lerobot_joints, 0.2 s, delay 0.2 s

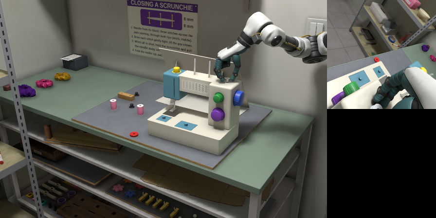R joints 5 55 125 36 -86 42, 440 -407 1076, 1 0 -100, 96 -29 1, 22, tips 15 26 124, 24 63 125, 6 62 125, -10 41 59, -21 40 54. Torso joints 431. Base. Camera 939 845 1570, -18 -89 -42, -98 21 -2
{"j1.pos": 5.3, "j2.pos": 55.3, "j3.pos": 124.5, "j4.pos": 36.2, "j5.pos": -86.4, "j6.pos": 42.4, "grip.pos": 23, "thumb_x.pos": 15.5, "thumb_y.pos": 25.6, "thumb_z.pos": 124.2, "index_x.pos": 23.6, "index_y.pos": 63.3, "index_z.pos": 125.3, "middle_x.pos": 6.5, "middle_y.pos": 61.9, "middle_z.pos": 125.3, "ring_x.pos": -10.0, "ring_y.pos": 41.4, "ring_z.pos": 59.2, "little_x.pos": -21.5, "little_y.pos": 40.3, "little_z.pos": 53.6, "t1.pos": 431.1, "forward.pos": 0.0, "left.pos": 0.0, "turn_left.pos": 0.0}

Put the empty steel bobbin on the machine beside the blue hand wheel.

{"j1.pos": 5.3, "j2.pos": 56.0, "j3.pos": 124.7, "j4.pos": 36.7, "j5.pos": -86.3, "j6.pos": 42.8, "grip.pos": 31, "thumb_x.pos": 15.0, "thumb_y.pos": 24.0, "thumb_z.pos": 124.2, "index_x.pos": 23.6, "index_y.pos": 69.1, "index_z.pos": 125.3, "middle_x.pos": 6.5, "middle_y.pos": 69.4, "middle_z.pos": 125.3, "ring_x.pos": -9.9, "ring_y.pos": 41.5, "ring_z.pos": 63.8, "little_x.pos": -20.7, "little_y.pos": 38.7, "little_z.pos": 58.3, "t1.pos": 431.1, "forward.pos": 0.0, "left.pos": 0.0, "turn_left.pos": 0.0}
